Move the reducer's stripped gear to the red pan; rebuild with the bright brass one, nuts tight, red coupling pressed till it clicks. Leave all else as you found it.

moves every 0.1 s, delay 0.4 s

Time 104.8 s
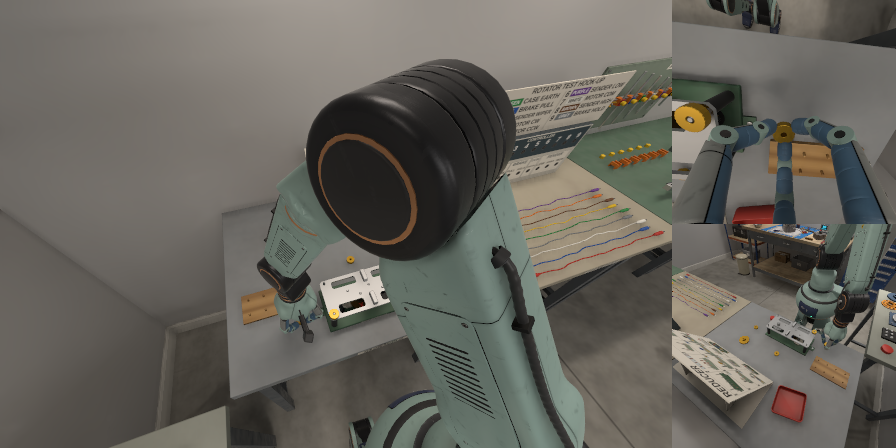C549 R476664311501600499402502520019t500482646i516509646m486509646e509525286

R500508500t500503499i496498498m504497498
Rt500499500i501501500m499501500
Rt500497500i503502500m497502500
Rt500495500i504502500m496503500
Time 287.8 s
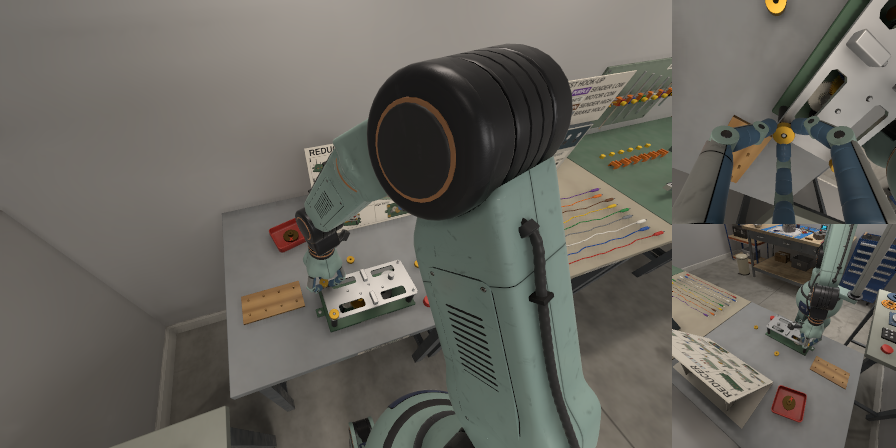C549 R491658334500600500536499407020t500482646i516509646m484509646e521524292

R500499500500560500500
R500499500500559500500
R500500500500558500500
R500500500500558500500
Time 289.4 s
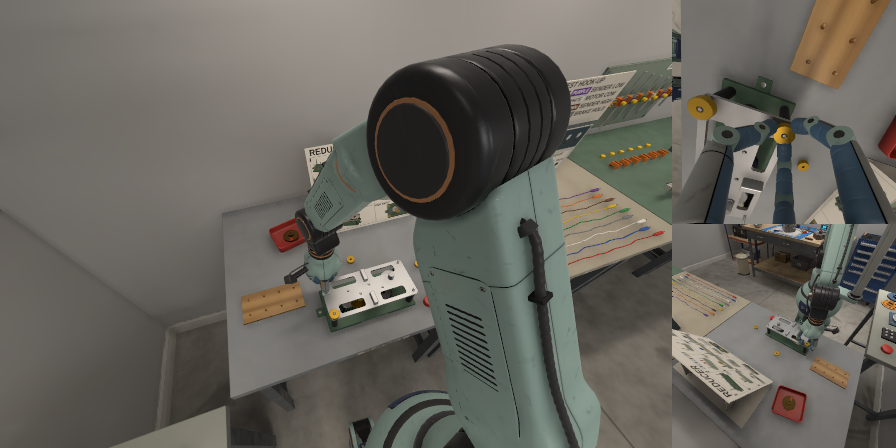C549 R491658334500600499496501600019t500483646i516508646m485510646e521524293

R500499500500556499500t500512494m510485492
R500499500500534499500m508483492
R500499500500512500500
Ri480498491m507481493
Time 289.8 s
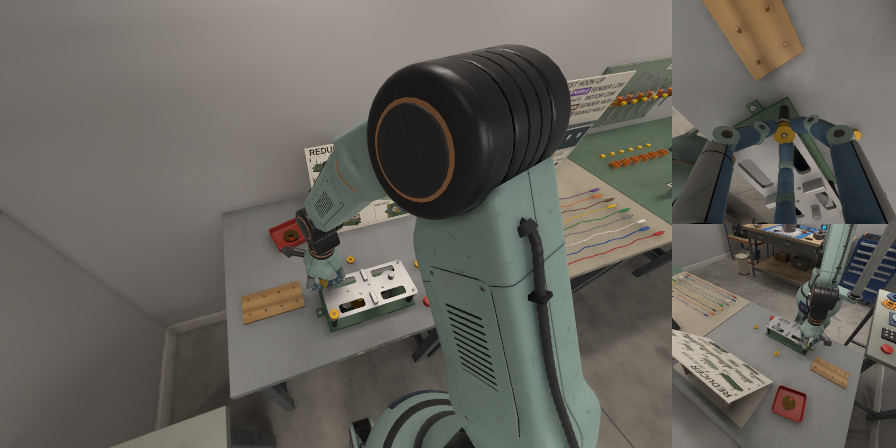C549 R491658334500600499582501557019t500483646i517507646m487512645e521524293

hold
Rt500510496i486496494m508489495
Rt500503499i494499498m505501498
Rt500498500i501500500m500504500
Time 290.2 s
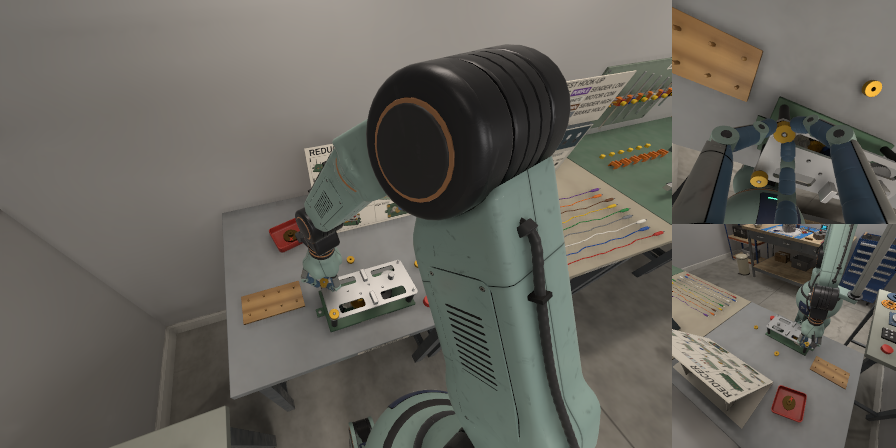C549 R491658334500600499598500519020t500482646i517507646m488513645e521524293

Rt500496500i502502500m498505500
Rt500495500i503503500m497505500
Rt500494500i504505500m496506500
Rt500496500i503504500m496503501
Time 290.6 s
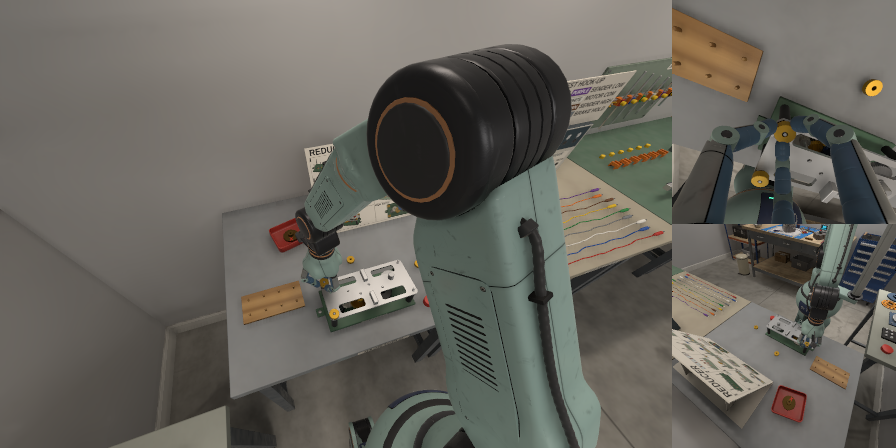C549 R491658334500600499598500519020t500482646i518507647m485507646e521524293

Ri501503500m496501501
Rm497499501
hold
R500499500
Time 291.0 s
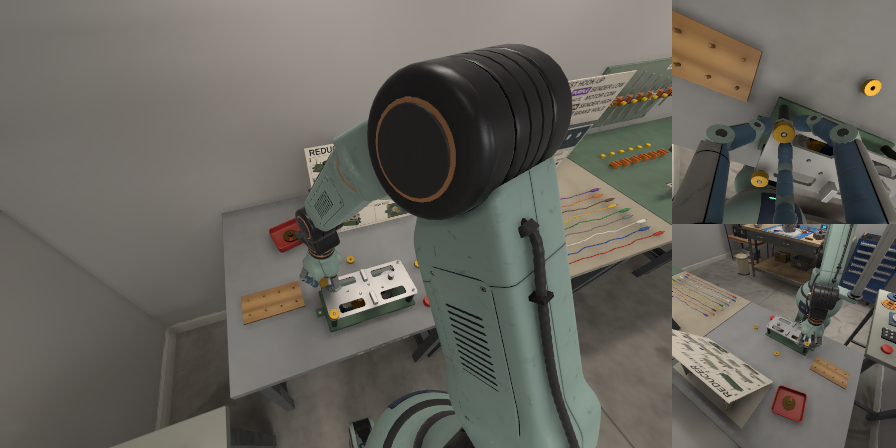C549 R491657334500600499598500518032t500476647i522510647m481514646e521524293

R500492500
R501484502500497500500
R506480508500479500500
R511480516500459500500
R517487526500450500500
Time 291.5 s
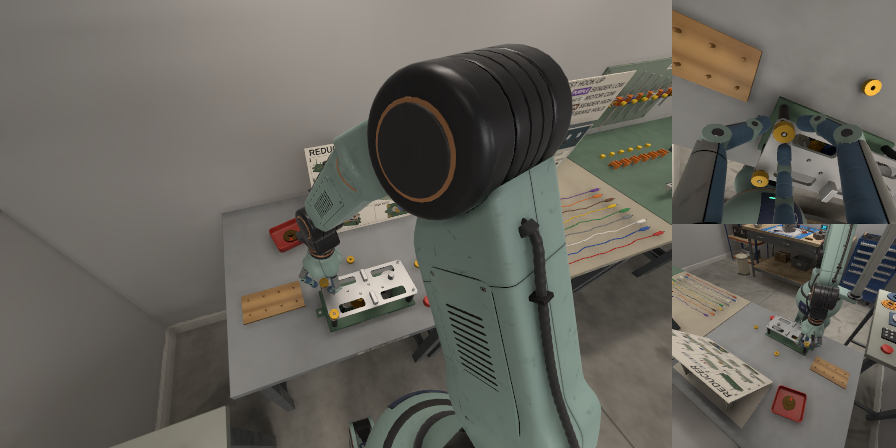C549 R491657334500600499598500518035t500475647i522512647m478513647e521524293

R521496532500448500500
R522507534500449500500
R522516533500449500500
R520523531500448500500
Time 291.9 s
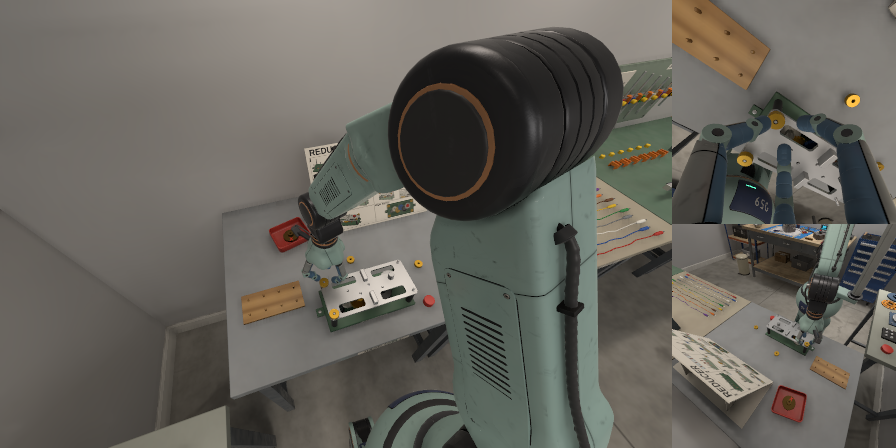C549 R494649338500600499588500548035t500475647i522512647m478513647e525521290

R518527528500448500500
R515528523500448500500
R512527518501449500500
R507522510501460500500
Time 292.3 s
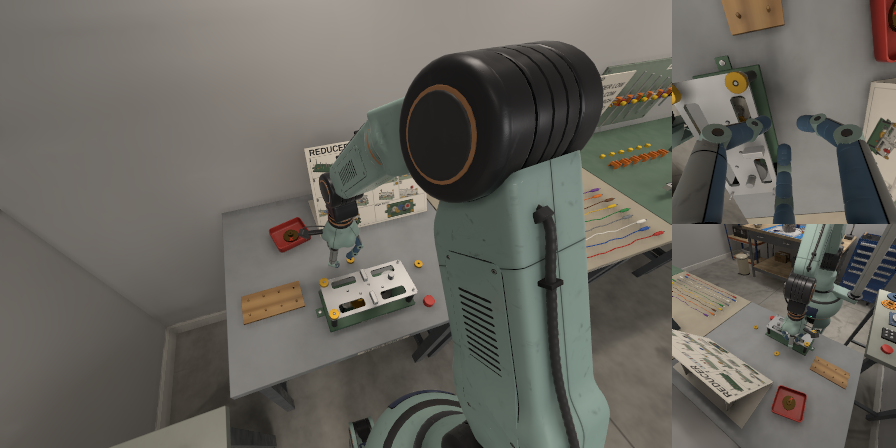C549 R504652352500600499528501596035t500475647i522512647m478513647e528526298

R503516504500472500500
R500508501501485500500
R500503500
R500500499500500500500
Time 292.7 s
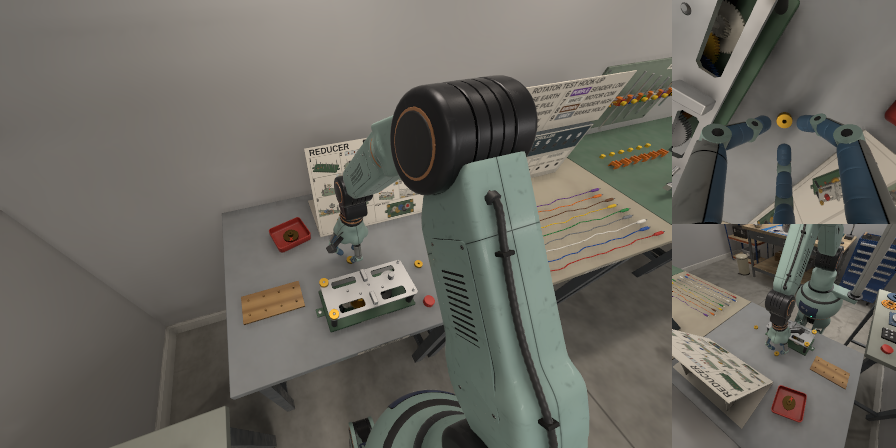C549 R510664362500600499451502587035t500475647i522512647m478513647e528535309

hold
hold
R500507501
R500514501t500505500i495498500m505497500
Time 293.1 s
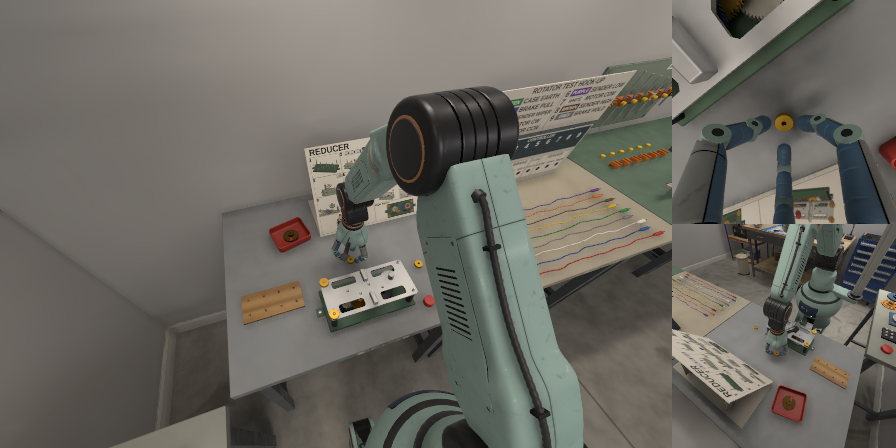C549 R511668363501600499430501571035t500475647i522512647m478513647e528538312

R500516501
R500513500t500505500i495497500
R500508499t500505500i495497500m505497500
R500502500t500505500i495497500m505497500
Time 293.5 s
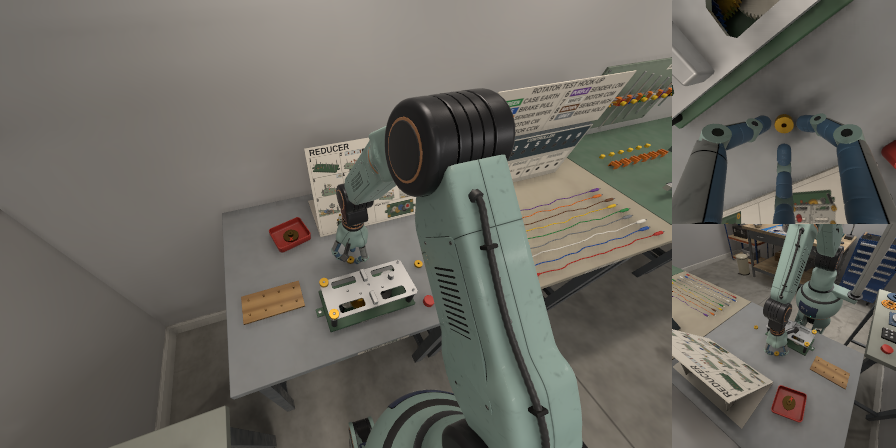C549 R511670364501600499430501572035t500475647i522512647m478513647e528538313

Rt500500499i499499500m502498500
Rt500505497i493496496m506496496
Rt500510495i487492492m512493492
Rt500514494i483490490m517491490
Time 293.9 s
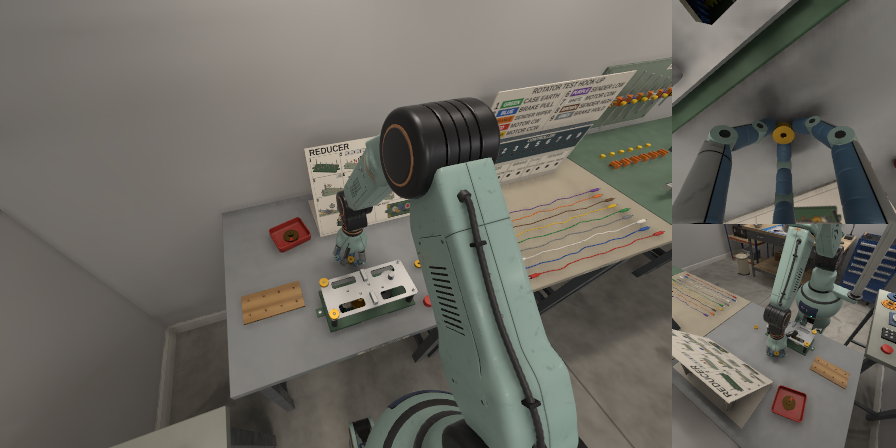C549 R511675364501600499430501572022t500481647i517510647m483510647e527542315

Rm515491491
Ri485491491
hold
R500496500
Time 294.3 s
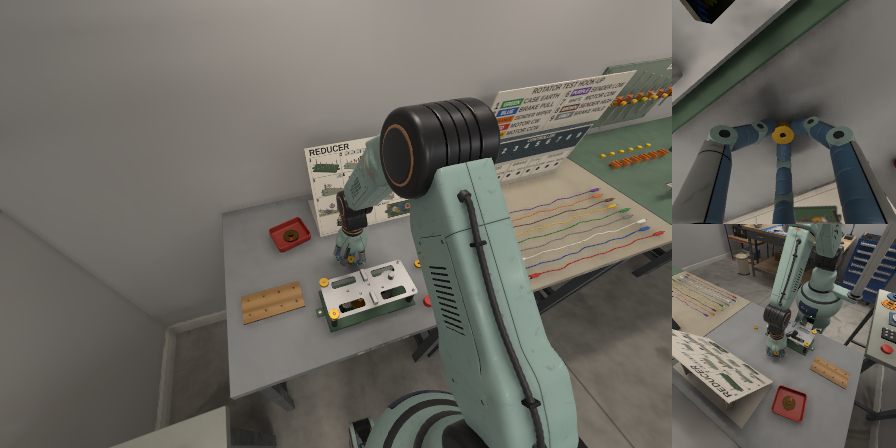C549 R511675364501600499430501572020t500481646i515509646m485509646e527542315

R500493500
R500492500
R500493500
R500495500
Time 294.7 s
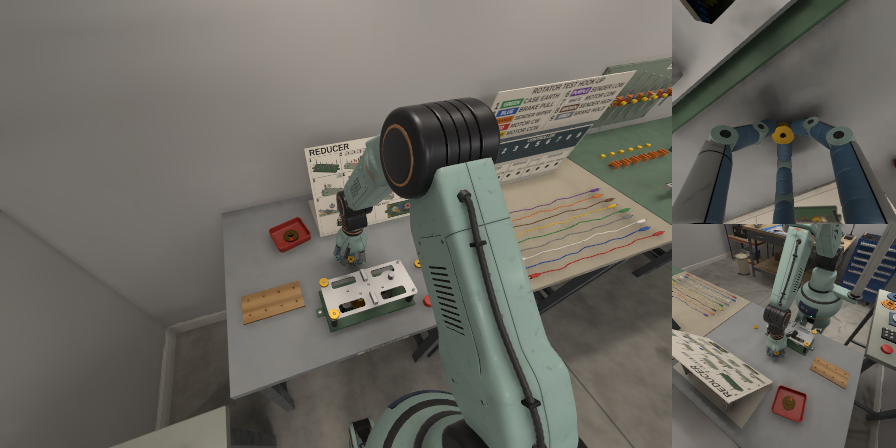C549 R511675364501600499430501572019t500482646i515509646m486509646e527542315

hold
R500500500
hold
R501499499500496500500m513490492
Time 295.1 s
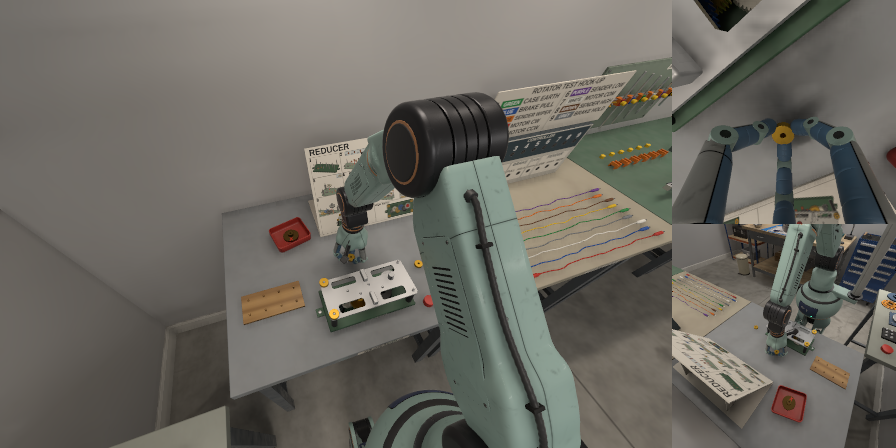C549 R511672364501600499430501572019t500482646i515509646m486509646e528540314

R505493498500478500500
R511485496500459500500
R520475493500451500500
R527468490499449500500i486490492
R530466488499449500500
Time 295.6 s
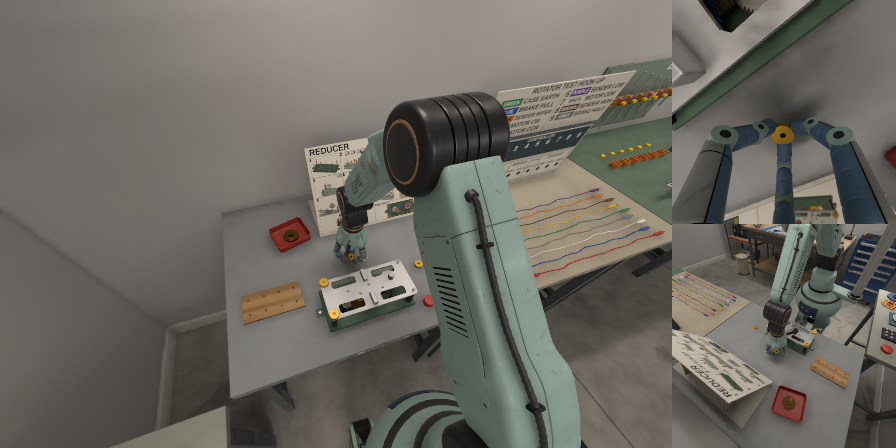C549 R511671363501600499429501570019t500482646i515509646m485509646e528540313

R533467487500448500500
R537471486500448500500
R538478485499449500500
R535491487499449500500
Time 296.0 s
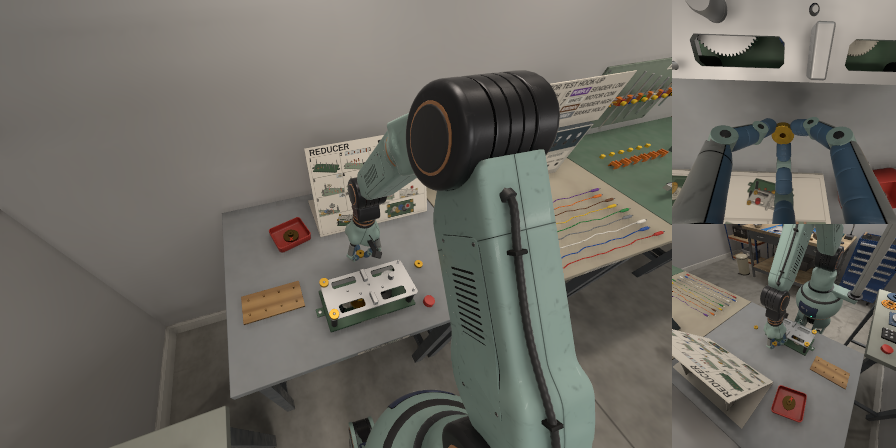C549 R519661361501600499400501509019t500482646i514509646m485508646e533531307

R530504489500450500500
R520512493500460499500
R510514497500472499500
R503509499500486500500
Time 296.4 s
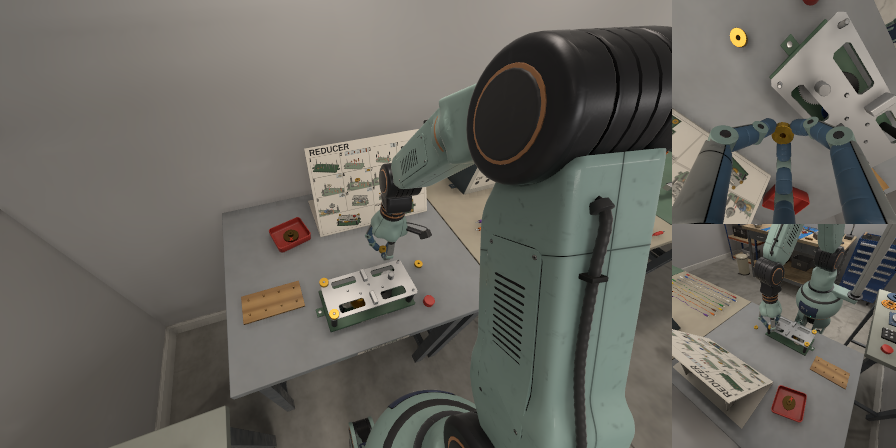C549 R535649354500600500423499436019t500482646i515508646m485508646e542522296

R501502500500496500500
hold
hold
R500502500
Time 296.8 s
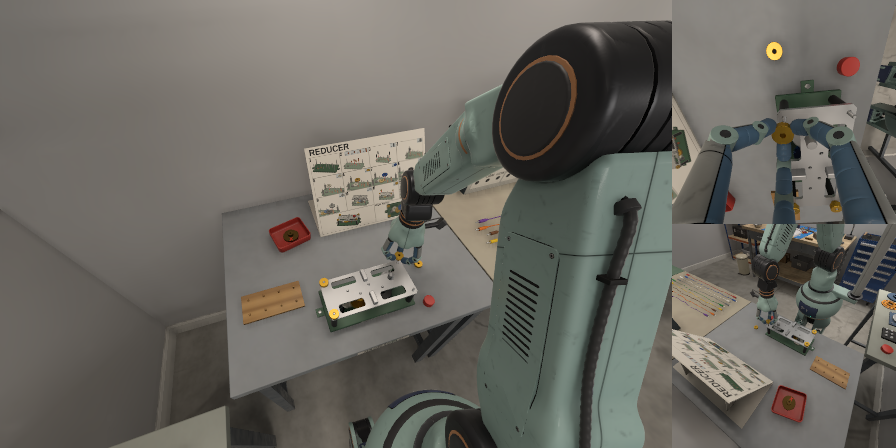C549 R544652351500600499473499404019t500482646i515508646m485508646e546522297

R500503500i487490492
R500503499
R500503499
R500504500
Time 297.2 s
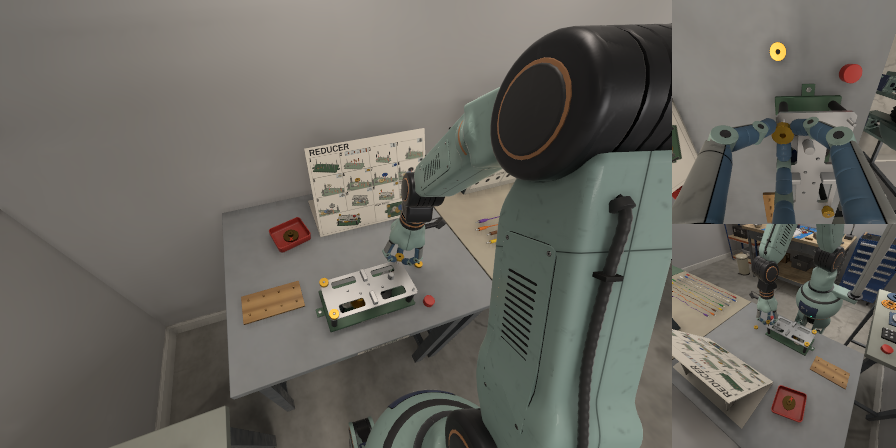C549 R545653351500600499477499403019t500482646i515508646m485508646e546522297

R500504500
R500503500
R500502500
Rm513490493
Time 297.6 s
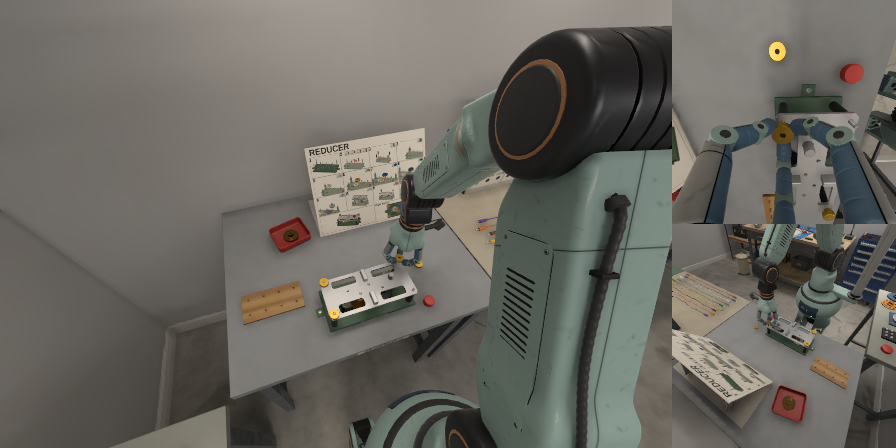C549 R545654351500600499477499403019t500481646i515508646m485508646e546522298

hold
hold
R500501500
R500503500
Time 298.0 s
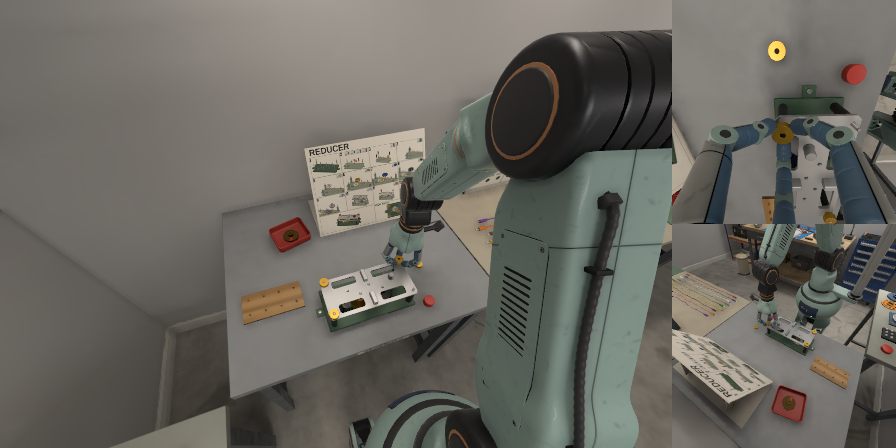C549 R545656351500600499477499403019t500481646i515508646m485508646e546523299

R500503500
R500502500500504500500
R500501500500524500500t500514493i487490493m513489492
R500500500500546500500
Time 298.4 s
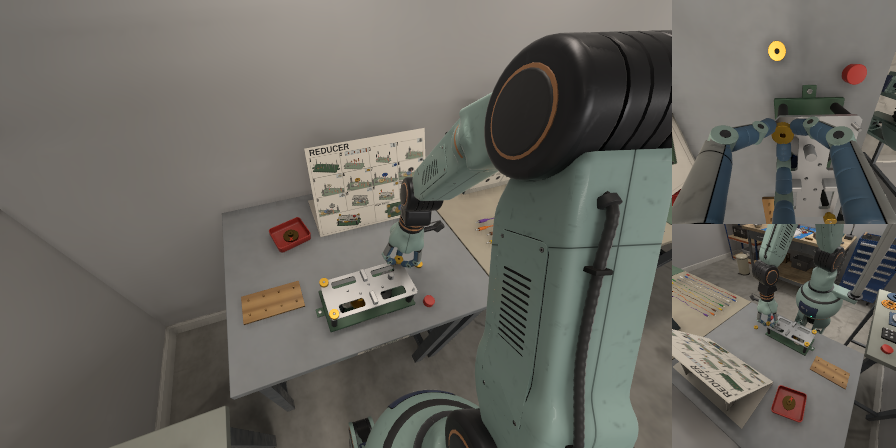C549 R545656351500600499476499403019t500481646i515508646m485508646e546523299

R500500500500557500500
R501500500500558499500
R501500500500558499500
R501500500500558500500
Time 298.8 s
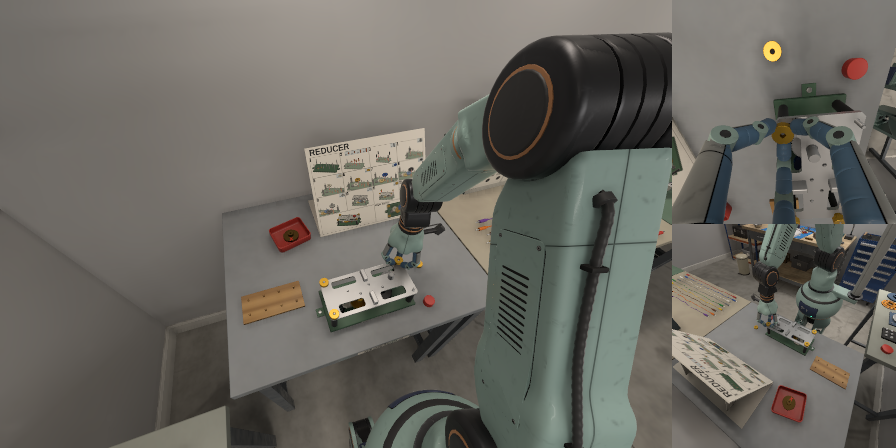C549 R544657351500600500462499408019t500482646i515508646m485508646e546524300

R501500500500558500500
R501500500500559500500
R501500499500559500500
R501500499500558500500
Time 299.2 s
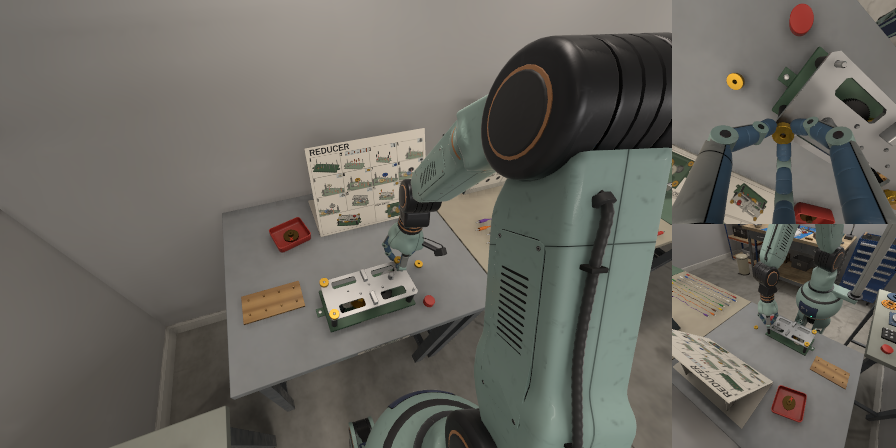C549 R545657351501600500405501470019t500482646i515508646m485509646e546524300

R501500499500558500500
R501500499500559500500
R501500499500558500500
R501500499500558500500
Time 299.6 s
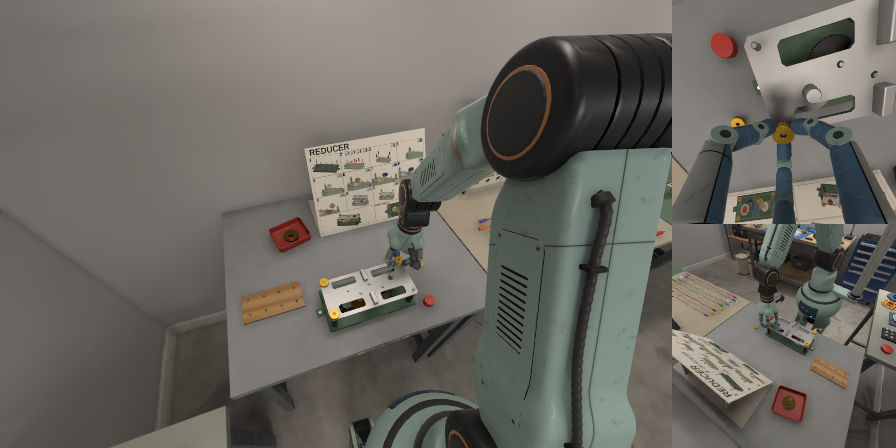C549 R544657351501600500423501564019t500482646i515509646m485509646e546524300

R501500499500559500500
R500500499500559500500
R500500499500558500500
R500500499500559500500
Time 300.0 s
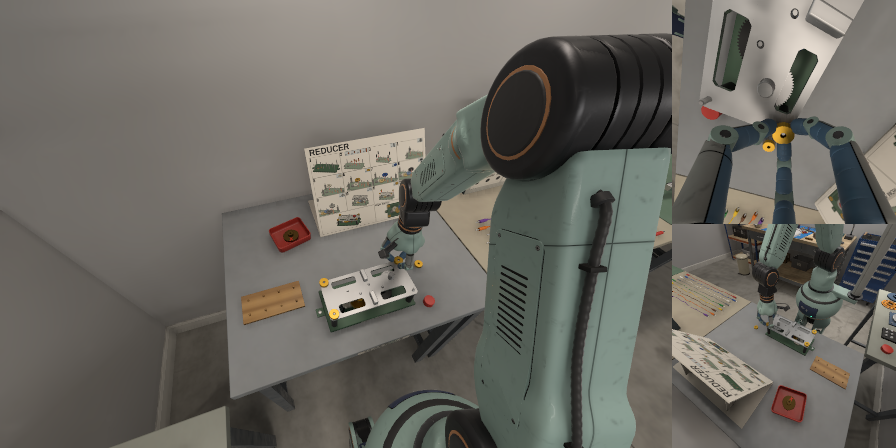C549 R544657351500600499490501600019t500482646i515509646m485509646e546524300

R500500499500559500500
R500499499500559500500
R500499499500558500500
R499500499500559500500
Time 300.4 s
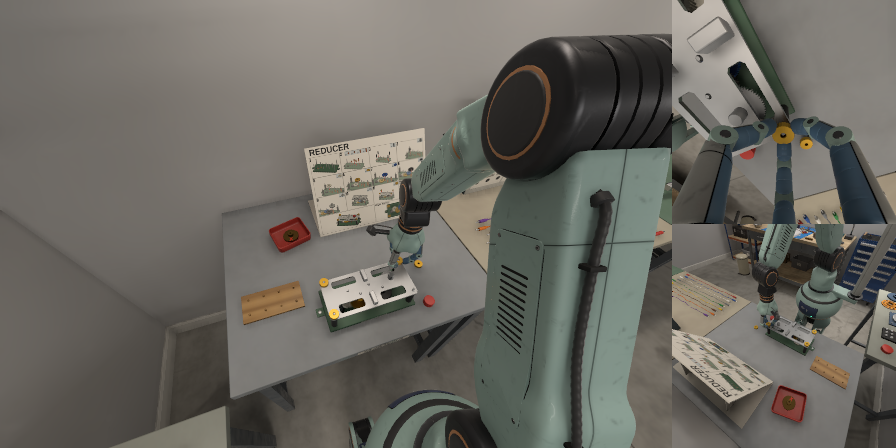C549 R545657351500600499571500570019t500482646i515508646m485509646e546524300

R499499500500559500500
R500499500500558500500t500510495i489492494m509491494
R500500500500558500500t500503498i496497498m503497498
R499499500500551500500t500499500i501501500m499500500
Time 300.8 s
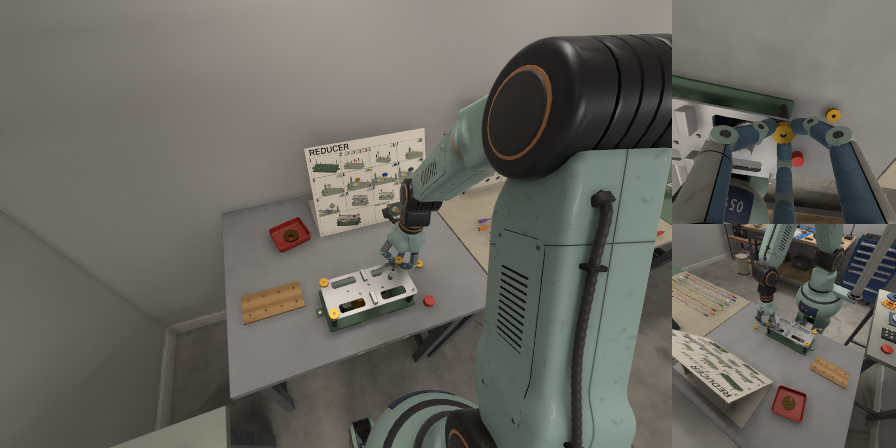C549 R545657351500600499597500477019t500482646i515508646m485509646e546524300

R499499500500509500500t500497500i503502500m497501500
R500500501500465500500t500497500i503502500m497501500
R500500500500445500500
R500500500500441500500i502501500m498502500
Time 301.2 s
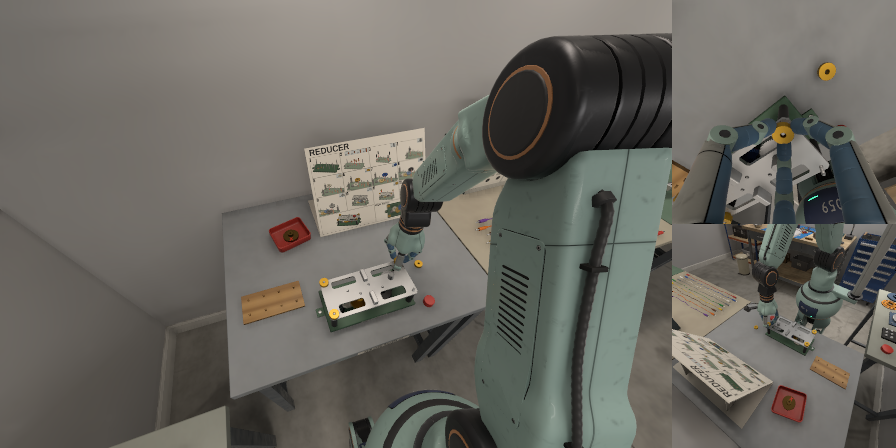C549 R545657351500600499553500415020t500481646i515508647m485509646e546524300

R500500500500442500500m498501500
R500500500500442500500m498501500
R500500500500442500500t500499501
R500500500500441500500
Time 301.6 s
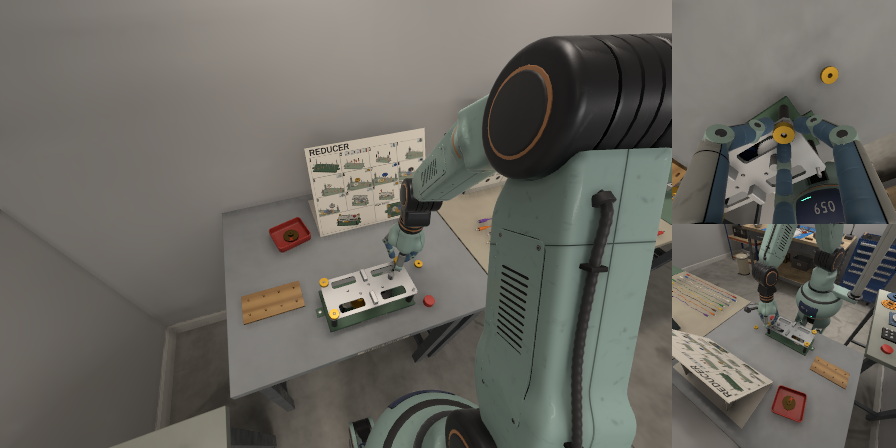C549 R544657351500600499576500435027t500478646i519510647m482510646e546524300

R500500500500441500500
R500500500500441500500
R500500500499442500500
R500500500499441500500
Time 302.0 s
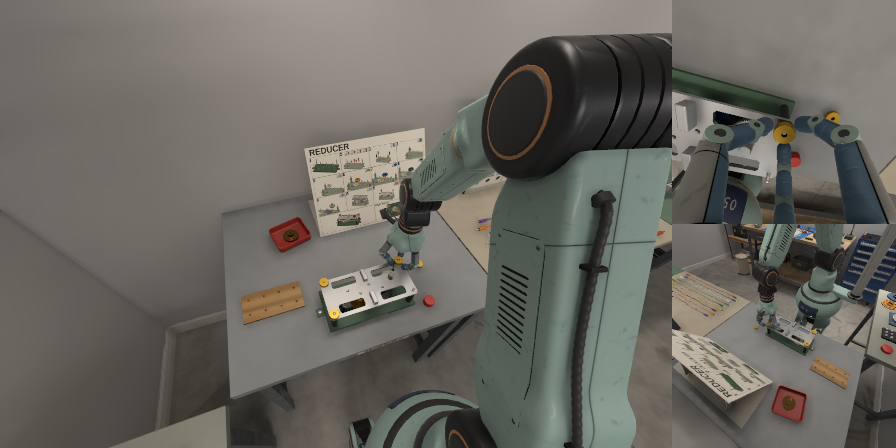C549 R544657351500600499598500517030t500477646i520511647m480512647e546524300

R500500500500441501500
R500500500500442501500
R501500500500441500500
R500500500500442500500
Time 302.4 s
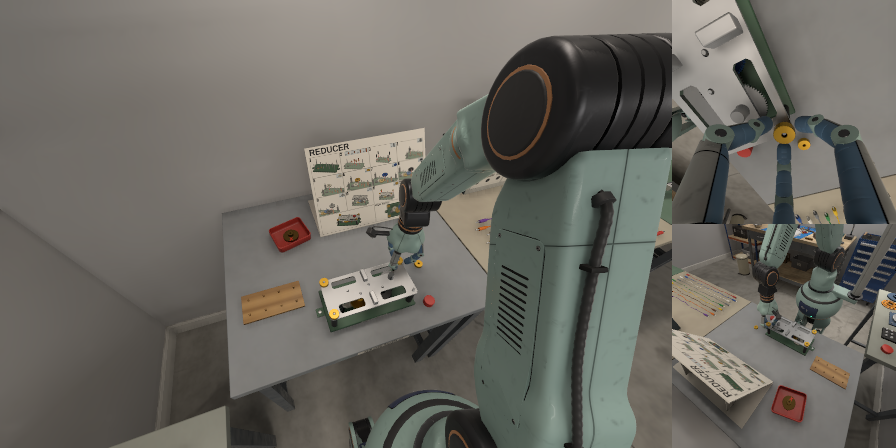C549 R544657351501600499548501588030t500477647i520511647m480512647e546524300

R500500500500442500500
R500500500500442500500
R500500500500441500500
R500500500500441500500
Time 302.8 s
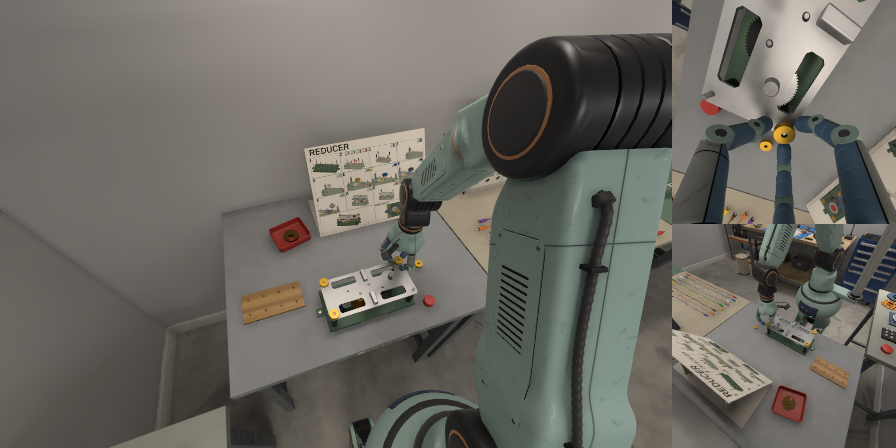C549 R545657351500600499461501592030t500477647i520511647m480512647e546524300

R500500500500442500500
R500500500500442500500
R500500500500441500500
R500500500500441500500t500506500i495498500m504498500
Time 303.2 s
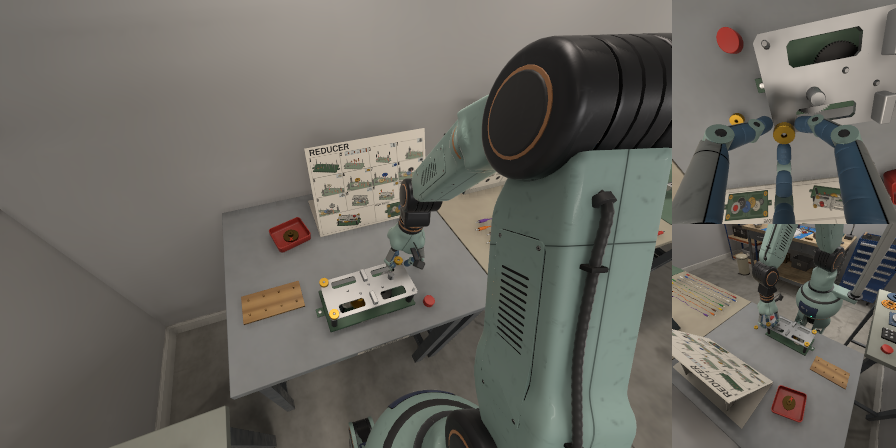C549 R545657351500600499404500528030t500477647i520511647m480512647e546524300

R500500500500441500500
R500500500500445500500t500506500i495497500m504497500
R500500500500466500500t500501500i495497500m504497500
R500500500500489500500i500499499m505497500
